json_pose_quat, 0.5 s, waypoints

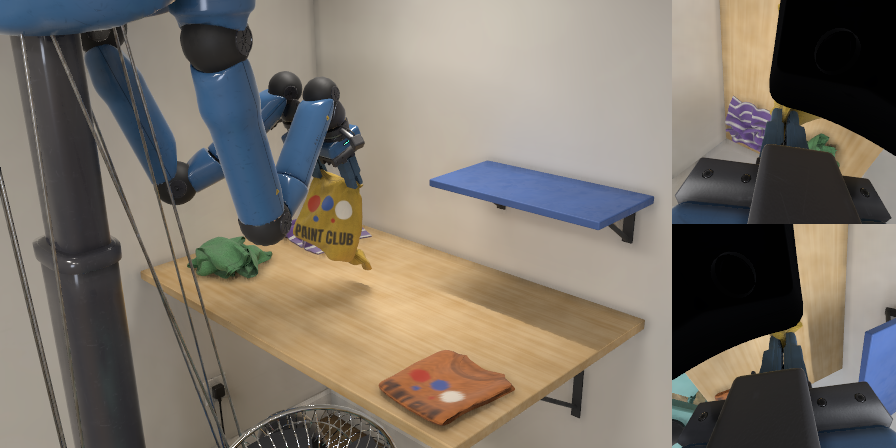R 499 -76 313, 38 0 -93, 93 -1 38, 7. L 500 46 313, 38 0 -93, -93 0 -38, 7. Base. Camera -616 -1298 815, 61 71 -34, 75 -66 -4
{"right": {"position": [0.499, -0.076, 0.313], "rotation": [0.135, 0.696, 0.692, 0.137], "gripper": 0.007}, "left": {"position": [0.500, 0.046, 0.313], "rotation": [0.136, -0.694, 0.694, -0.136], "gripper": 0.007}, "base": [0.000, 0.000, 0.000]}

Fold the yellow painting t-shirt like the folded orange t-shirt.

{"right": {"position": [0.500, -0.076, 0.269], "rotation": [0.135, 0.695, 0.692, 0.137], "gripper": 0.006}, "left": {"position": [0.499, 0.046, 0.270], "rotation": [0.135, -0.694, 0.694, -0.136], "gripper": 0.005}}
